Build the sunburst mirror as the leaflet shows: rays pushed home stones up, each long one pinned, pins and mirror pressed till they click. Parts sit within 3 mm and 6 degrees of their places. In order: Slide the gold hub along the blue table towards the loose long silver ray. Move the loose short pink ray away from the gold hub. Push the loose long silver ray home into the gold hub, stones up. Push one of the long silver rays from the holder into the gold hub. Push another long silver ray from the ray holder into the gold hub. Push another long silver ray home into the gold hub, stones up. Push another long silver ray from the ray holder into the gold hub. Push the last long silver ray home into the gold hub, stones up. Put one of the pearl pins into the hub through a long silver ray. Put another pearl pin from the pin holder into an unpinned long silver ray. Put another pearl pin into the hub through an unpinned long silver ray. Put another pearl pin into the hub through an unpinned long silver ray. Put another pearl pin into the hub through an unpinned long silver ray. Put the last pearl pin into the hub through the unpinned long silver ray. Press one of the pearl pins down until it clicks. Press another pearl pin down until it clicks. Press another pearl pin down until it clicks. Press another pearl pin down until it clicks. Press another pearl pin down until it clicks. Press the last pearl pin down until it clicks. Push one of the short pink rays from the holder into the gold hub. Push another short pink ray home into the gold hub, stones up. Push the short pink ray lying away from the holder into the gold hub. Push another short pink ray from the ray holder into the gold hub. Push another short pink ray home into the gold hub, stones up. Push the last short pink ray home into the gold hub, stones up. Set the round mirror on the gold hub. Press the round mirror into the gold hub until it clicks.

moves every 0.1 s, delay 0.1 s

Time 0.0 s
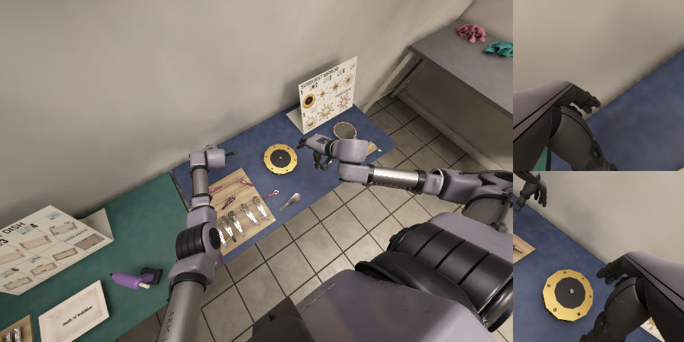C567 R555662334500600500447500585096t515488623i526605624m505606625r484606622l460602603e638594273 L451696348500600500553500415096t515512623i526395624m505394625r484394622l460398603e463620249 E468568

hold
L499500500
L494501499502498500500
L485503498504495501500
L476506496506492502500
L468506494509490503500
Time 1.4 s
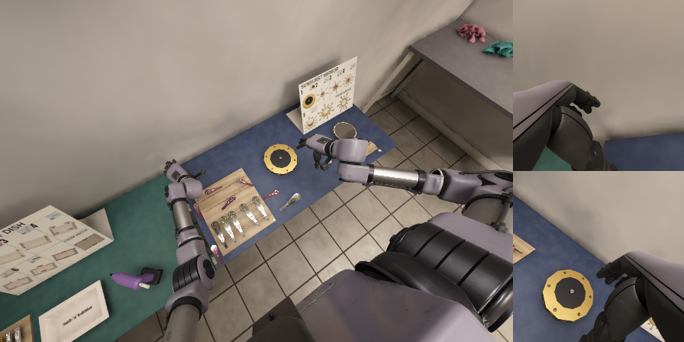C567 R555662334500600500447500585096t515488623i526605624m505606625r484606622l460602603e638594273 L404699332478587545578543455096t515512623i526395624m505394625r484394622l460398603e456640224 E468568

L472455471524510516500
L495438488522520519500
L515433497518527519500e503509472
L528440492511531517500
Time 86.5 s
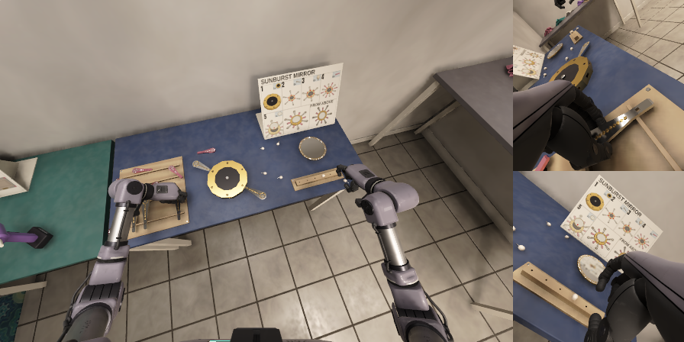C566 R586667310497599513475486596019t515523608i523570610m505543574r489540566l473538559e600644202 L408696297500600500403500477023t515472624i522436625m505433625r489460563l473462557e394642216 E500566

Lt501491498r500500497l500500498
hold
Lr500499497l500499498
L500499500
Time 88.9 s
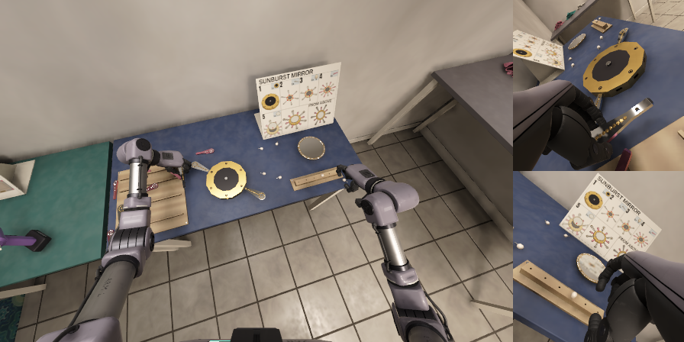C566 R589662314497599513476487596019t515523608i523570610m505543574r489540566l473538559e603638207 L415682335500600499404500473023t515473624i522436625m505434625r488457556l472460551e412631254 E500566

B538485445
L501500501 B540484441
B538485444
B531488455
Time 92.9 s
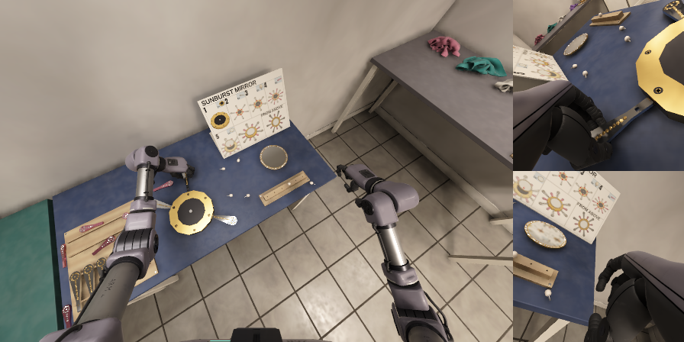C566 R588666313497599513475486596019t515523608i523570610m505543574r489540566l473538559e603642205 L414697330499600500405499470023t515473624i522436625m505434625r488457556l472460551e415637251 E500566

L501501497
L501500496
L501500495
L502500495
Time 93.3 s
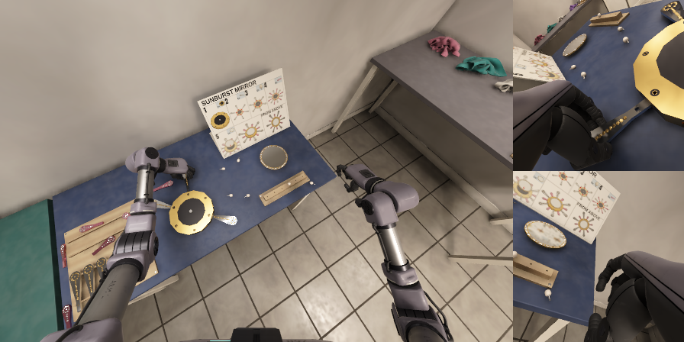C566 R588666313497599513475486596019t515523608i523570610m505543574r489540566l473538559e603642205 L415697329498600500405499470023t515473624i522436625m505434625r488457556l472460551e415638249 E500566

L502499495
L502500495
L502500494
L502500495
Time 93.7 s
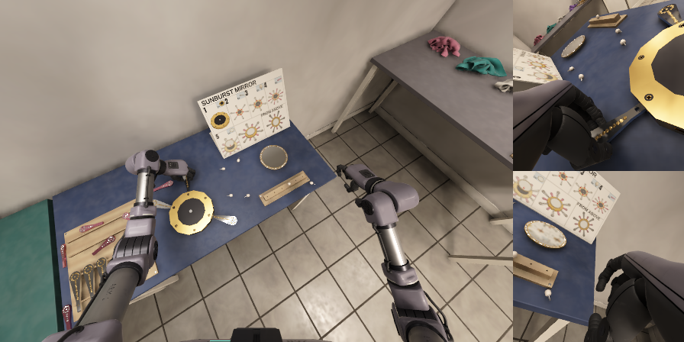C566 R588666313497599513475486596019t515523608i523570610m505543574r489540566l473538559e603642205 L415697326498600500405499470023t515473624i522436625m505434625r488457556l472460551e415640246 E500566

L501500495
L501500495
L502500494
L502500495
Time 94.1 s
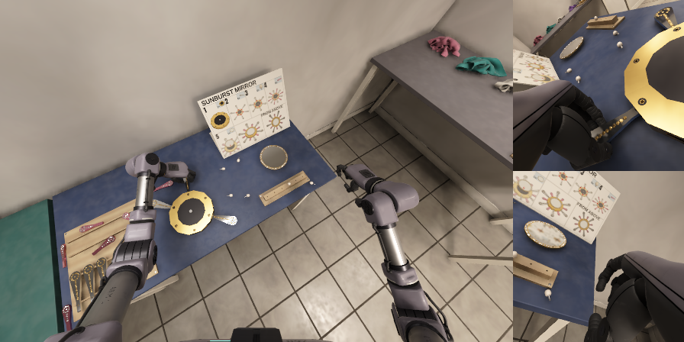C566 R588666313497599513475486596019t515523608i523570610m505543574r489540566l473538559e603642205 L416697324499600500405499470023t515473624i522436625m505434625r488457556l472460551e414641243 E500566

L501500495
L501500495
L501500496
L501500498
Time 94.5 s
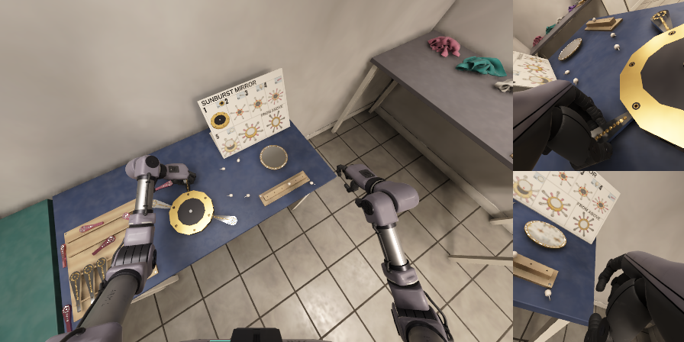C566 R588666313497599513475486596019t515523608i523570610m505543574r489540566l473538559e603642205 L417697322498600500405499470023t515473624i522436625m505434625r488457556l472460551e413642240 E500566

hold
hold
Lt501493498i500504499
Lt501498500i500501500m500501500
Lt500501500i500499500m500499500
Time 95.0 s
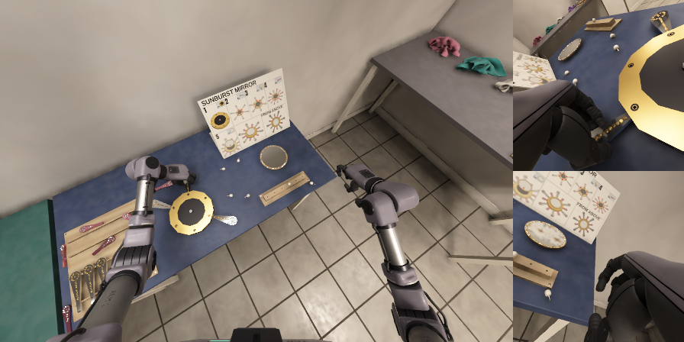C566 R588666313497599513475486596019t515523608i523570610m505543574r489540566l473538559e603642205 L417697321499600500405499470023t515473624i522436625m505434625r488457556l472460551e413642240 E500566

hold
Li500499500m500499500
Lt500501500i500499500m500499500
Lt500503500i500497500m500497500
Lt500504500i500496500m500496500
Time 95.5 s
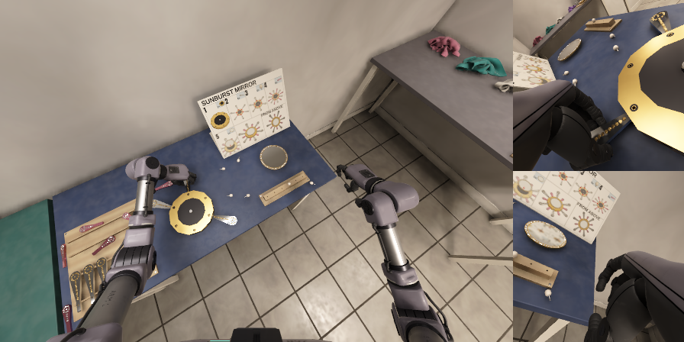C566 R588666313497599513475486596019t515523608i523570610m505543574r489540566l473538559e603642205 L417697321499600500405499470026t514475624i522435625m505432625r488457556l472460551e413642240 E500566

Lt500503500i500495500m500497500r500501502l500501502
Lt501501500r500501505l501502505
L500499500r500503506l501502506
L500495500i500499500r500502506l500501505
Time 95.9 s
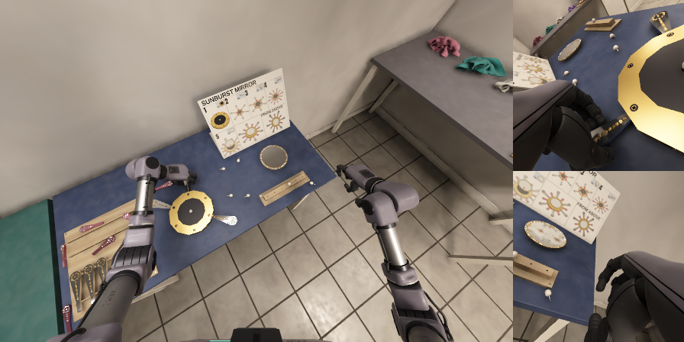C566 R588666313497599513475486596019t515523608i523570610m505543574r489540566l473538559e603642205 L417697321499600500405499470034t515478624i523430625m505429625r488458558l473461553e413642240 E500566

L500489499r500501505l500500503
L500480500l500500502
L500475500
L500478500
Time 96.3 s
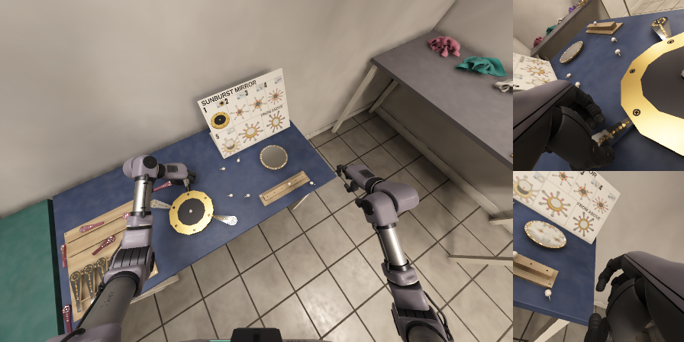C566 R588666313497599513475486596019t515523608i523570610m505543574r489540566l473538559e603642205 L417692321498600500405499470034t515478624i523429625m505429625r489460565l473462558e412642239 E500566

L500485500r500500501l500500501
L500493500500500500500
hold
L500500500
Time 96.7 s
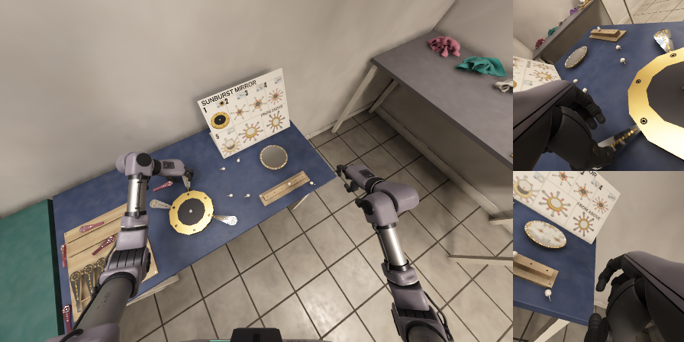C566 R588666313497599513475486596019t515523608i523570610m505543574r489540566l473538559e603642205 L417685321498600500405498470034t515478624i523429625m505429625r489460566l473462560e410641238 E500566

hold
L499500500
L495499496
L488498490500501500500
L477496481500502500500
L468494473500502499500
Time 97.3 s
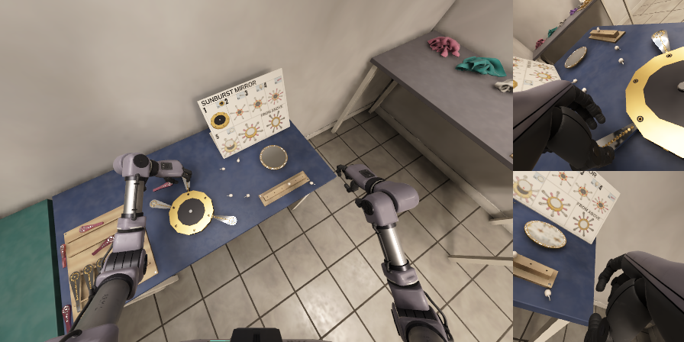C566 R588666313497599513475486596019t515523608i523570610m505543574r489540566l473538559e603642205 L414684319498600500404498471034t515478624i523429625m505429625r489460566l473462560e407641236 E500566

L461493467500502499500
L458493465500503499500
L461494467500503499500
L464494470500502499500
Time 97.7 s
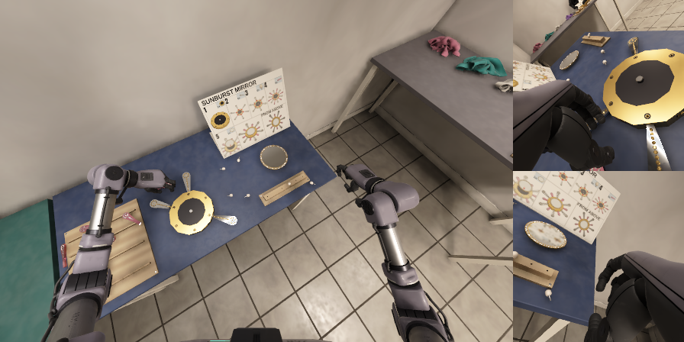C566 R588666313496599513475486596019t515523608i523570610m505543574r489540566l473538559e603642205 L399682306499600501403499474034t515478624i523429625m505429625r489460566l473462560e389633223 E500566

L474495478499502499500
L484497487
L494499494
L498500498500500500500
